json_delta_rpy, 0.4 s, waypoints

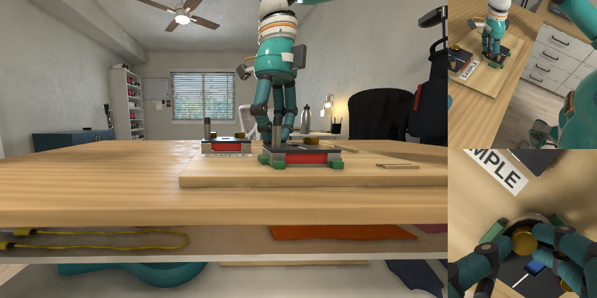R 500 -6 62, 0 0 -100, 84 -54 0, 17, tips 0 -17 145, 12 17 146, -12 16 146. L 299 268 322, 29 -84 -46, -86 -44 27, 126, tips 0 75 145, 12 -74 147, -12 -74 147. Base. Camera 179 18 86, 97 19 -17, 19 -98 0

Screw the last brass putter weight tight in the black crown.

{"right": {"position": {"x": 1.8, "y": 0.7, "z": 0.2}, "rotation": {"roll": 0.1, "pitch": -0.2, "yaw": -49.5}, "grip": 0.00, "thumb": {"thumb_x": 0.0, "thumb_y": 13.1, "thumb_z": -5.4}, "index": {"index_x": 0.0, "index_y": -10.5, "index_z": -3.3}, "middle": {"middle_x": 0.0, "middle_y": -10.3, "middle_z": -3.2}}, "left": {"position": {"x": -0.1, "y": 0.0, "z": 0.1}}}
